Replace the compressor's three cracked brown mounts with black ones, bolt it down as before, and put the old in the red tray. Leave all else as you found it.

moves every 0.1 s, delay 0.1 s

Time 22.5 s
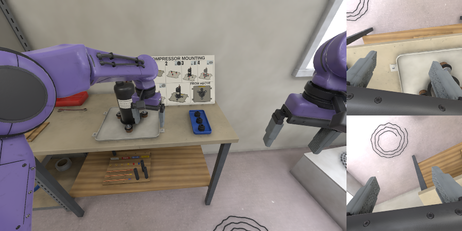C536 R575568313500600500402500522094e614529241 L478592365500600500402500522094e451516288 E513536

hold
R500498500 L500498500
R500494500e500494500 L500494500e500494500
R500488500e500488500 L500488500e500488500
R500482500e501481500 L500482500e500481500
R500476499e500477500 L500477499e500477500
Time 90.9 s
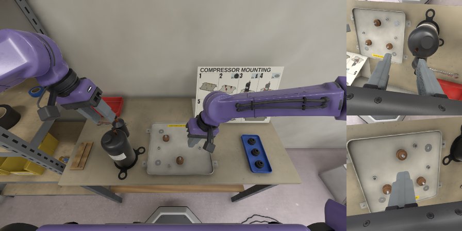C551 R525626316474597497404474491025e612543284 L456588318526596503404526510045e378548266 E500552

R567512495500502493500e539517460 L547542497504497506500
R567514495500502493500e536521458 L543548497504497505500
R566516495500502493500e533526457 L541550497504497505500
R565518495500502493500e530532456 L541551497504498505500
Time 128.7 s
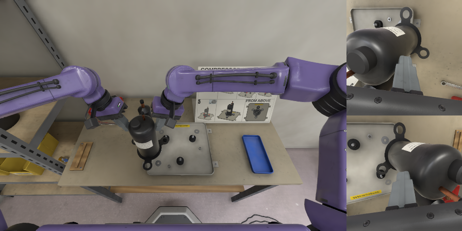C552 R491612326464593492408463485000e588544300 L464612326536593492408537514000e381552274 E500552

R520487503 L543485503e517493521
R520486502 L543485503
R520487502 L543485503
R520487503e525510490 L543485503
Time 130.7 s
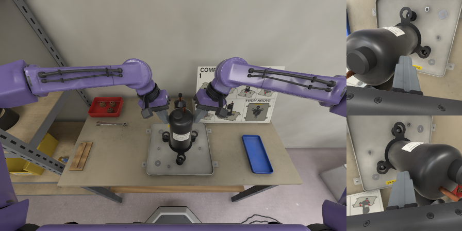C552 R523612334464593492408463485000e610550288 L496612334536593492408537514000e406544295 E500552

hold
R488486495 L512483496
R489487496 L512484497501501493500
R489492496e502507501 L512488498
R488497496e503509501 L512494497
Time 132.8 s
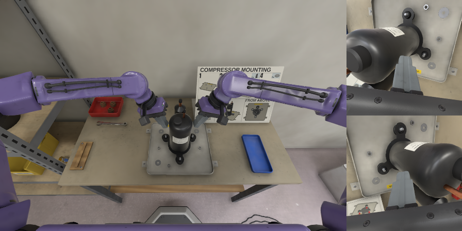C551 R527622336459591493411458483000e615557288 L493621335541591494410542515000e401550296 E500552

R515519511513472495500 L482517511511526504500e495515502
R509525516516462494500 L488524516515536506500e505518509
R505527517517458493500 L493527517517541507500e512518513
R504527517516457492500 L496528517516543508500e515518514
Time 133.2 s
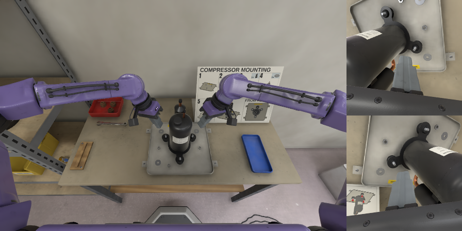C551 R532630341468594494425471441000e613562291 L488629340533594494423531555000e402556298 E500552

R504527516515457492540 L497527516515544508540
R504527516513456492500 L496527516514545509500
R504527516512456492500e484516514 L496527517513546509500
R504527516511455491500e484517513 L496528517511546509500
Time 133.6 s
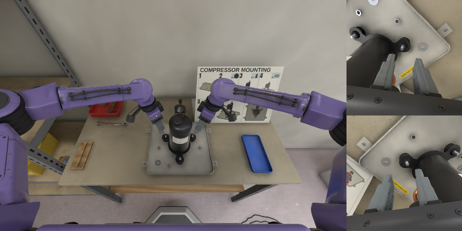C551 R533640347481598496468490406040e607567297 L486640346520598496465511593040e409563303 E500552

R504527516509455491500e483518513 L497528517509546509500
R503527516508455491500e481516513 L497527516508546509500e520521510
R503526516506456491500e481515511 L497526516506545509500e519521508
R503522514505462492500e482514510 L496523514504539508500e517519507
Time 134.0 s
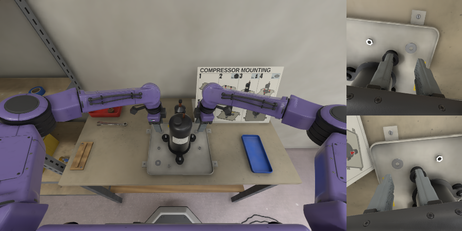C551 R535651353494600498524500403040e600573302 L485650353506600498522500597040e416571307 E500552

R502517511503470493500 L497518512503531507500
R502510506502482496500 L498511507502519504500
hold
R500500500
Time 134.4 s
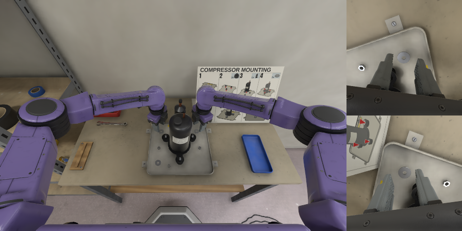C551 R536655356500600500551500414040e596576303 L484655356500600499550501587040e420574308 E500552

hold
hold
R500508500500500500496 L501508500500500500496
R500517500 L501516500
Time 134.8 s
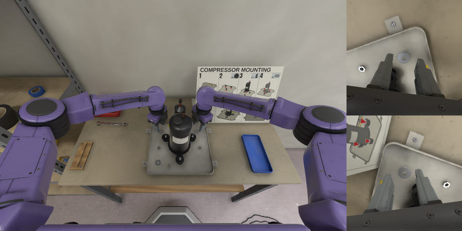C551 R535656356500600500551500414040e596576304 L484656356500600500550500587038e420574308 E500552

R500522500 L500521500
R501520501 L499519501501499500500
R500515500 L500516500
R500510500 L500511500
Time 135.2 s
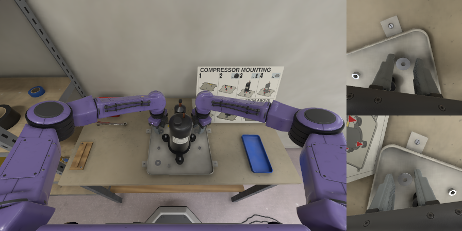C551 R536663356500600500551499414036e595579304 L484663356500600500549500587036e422578309 E500552

R500505500 L500506500
Re501505499 L500502500e499505499
hold
R500500500500500500496 L500501499500500500497
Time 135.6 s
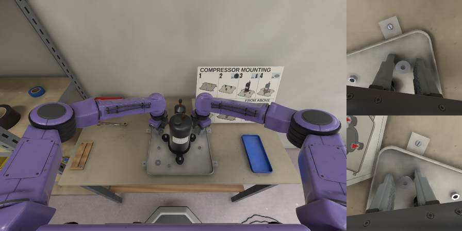C551 R536665356500600500551500414036e595581304 L484665356500600500549500587036e422579309 E500552

hold
hold
R500500500500500500497 L500501500500500500497
hold
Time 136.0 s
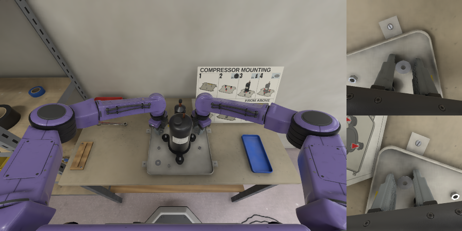C551 R536665356500600500551500414029e595581304 L484665356500600500549500587030e422579309 E500552

R500500500500500500497 L500501500500500500496
hold
R500500501500500500496 L500501500500500500496
hold
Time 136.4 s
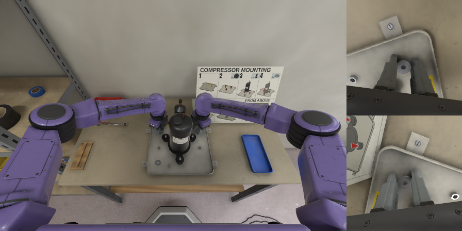C551 R536665356500600500551500414026e595581304 L484665356500600500549500587026e422579309 E500552

hold
hold
R499491500 L500491500
R499481499 L501481499
R496473494499500502500 L504473494499500499500
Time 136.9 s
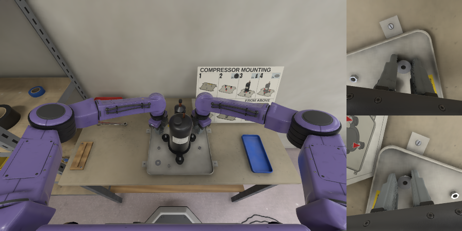C552 R535662356500600500551500414026e595579304 L484662355500600501549499587026e421577308 E500552

R493473486498500503500 L507473487498501497500
R488479478497500505500 L512479479497500495500e491492498
R484485473496500506500 L516485475496500494500e490495497
R485492475496500505500 L514491476496500495500e493498498
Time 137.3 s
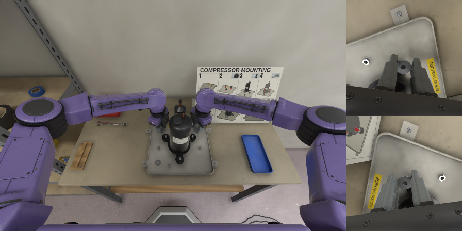C551 R531654349495600498551501414026e599575302 L488654349505600498549499587026e418573308 E500552

R489494482497500504500 L511494482497501496500e495498498
R494496490 L506496490e497500499
hold
L501500499
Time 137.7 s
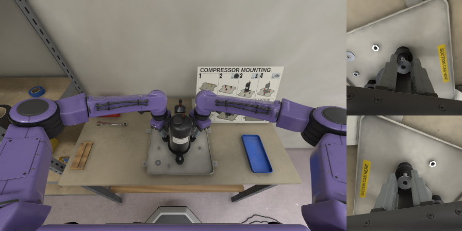C551 R528652345491599495551500414026e600575302 L491652344509600495550500587026e417573307 E500552

R500500500
hold
hold
R500502500 L500502499
R500505500 L500505500
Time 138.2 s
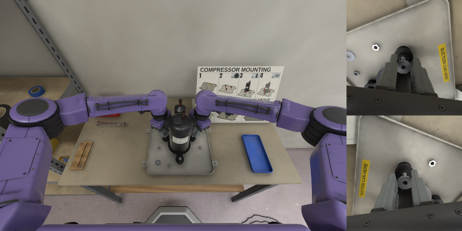C551 R528652344491599495551500414026e600575302 L491652344509600495550500587026e417573307 E500552

R500506500 L500507500
R500506500 L500507500500499499500
R500506500 L500506499
R500507500 L499506499
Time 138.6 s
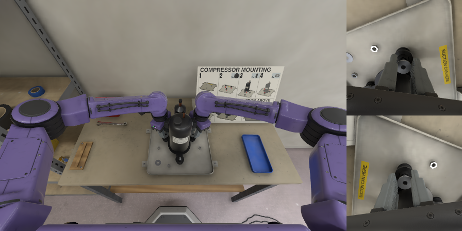C551 R528654344491599495551500414026e600575302 L491654344509599495549500587026e417574307 E500552

R500506500 L500506500
R501506500e502507498 L500507500
R501506500e502507498 L500506500
R501506500 L500506500
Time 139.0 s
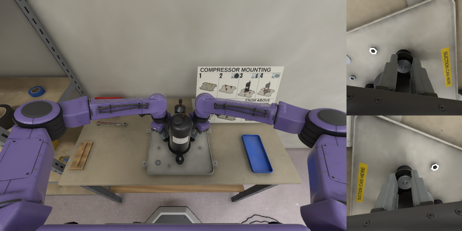C551 R529657345491599495551500414026e600578302 L491657344509599495549500587025e417575307 E500552

hold
R500502500
hold
hold
R500500500500500501515 L500500500500500500515
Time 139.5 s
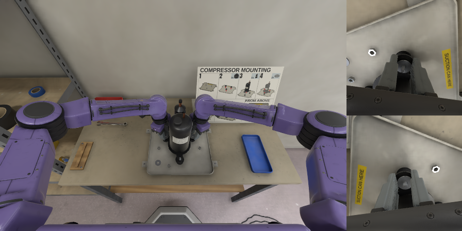C551 R529658345491599495551500414026e599579302 L491658344509599495549500587025e418576307 E500552

hold
hold
hold
R500499499 L500498499
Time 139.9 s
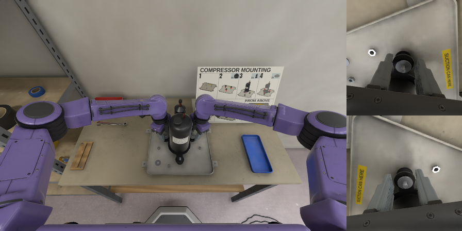C551 R529658345490599495551500414041e600579301 L491658344509599495549500587040e417576307 E500552

R500492498 L499492498
R502486496500500499486 L497486496500500500486
R508486488501500498500 L491487488501500502500e488492496
R515493479501500497500 L485493479501500503500
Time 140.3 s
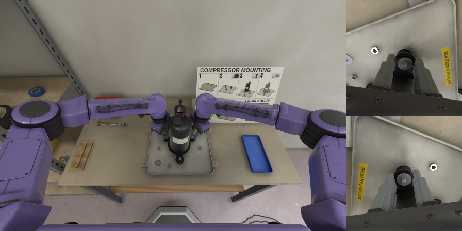C551 R530655343491600495551500414027e601576300 L490655343509599496549499587026e415573307 E500552

R518499474502500496500 L482499474502500504500
R518502475 L483501475502500504500
R514503479501500497500 L486503479
R510502485 L489503485500501502500
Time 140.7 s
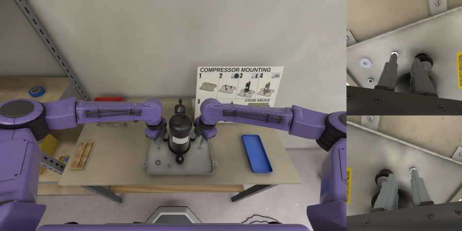C551 R536654334495600498551501414027e608574296 L484654334505600498549499587026e409571304 E500552

R505502491 L494502492
R503501497500500499500 L497500497500500501500
hold
hold
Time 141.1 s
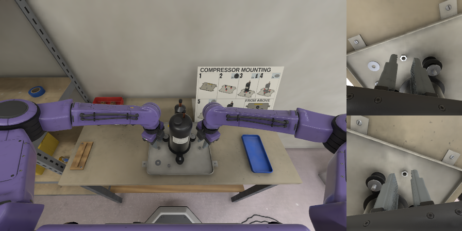C551 R538655332497600498551500414027e610574295 L482655332503600498549500587026e408570303 E500552

hold
R499507499500510500494e500505500 L501508500500509500494e501508502
R499515499500519500500e499507501 L501516500500518500500e504515501
R499521498500524500500e498509501 L502522501500523500500e504518502
R500520498500522500500e498507501 L501520501500521500500e505516502
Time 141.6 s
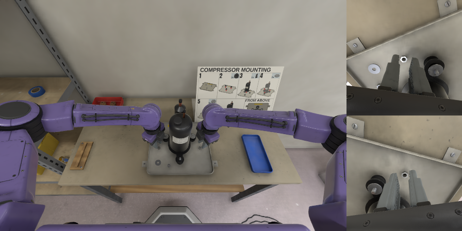C551 R537658332496600499537500407021e609575296 L483658332503600498561500579020e409574304 E500552

R500516498500515500500e498506501 L501516501500514500500
R500511499500508500497e498505501 L500511500500507500497
R500506500 L500506500
R500503500500500500497 L500503500500500500497
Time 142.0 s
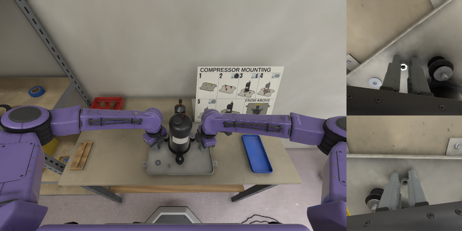C551 R537664331496600499520500402018e608578296 L483664332502600497573500568017e410578304 E500552

hold
R500500500500500500497 L500500499501500500497
hold
R500499500500500500496 L500499500500500500496
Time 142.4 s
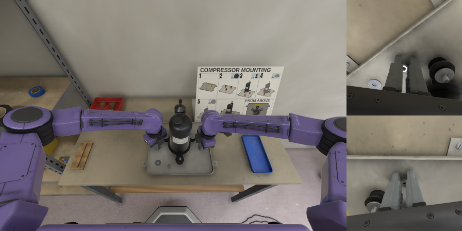C551 R537665331496600499520500402013e608578296 L483665332502600497573500568013e410578304 E500552

hold
hold
L500500500
hold
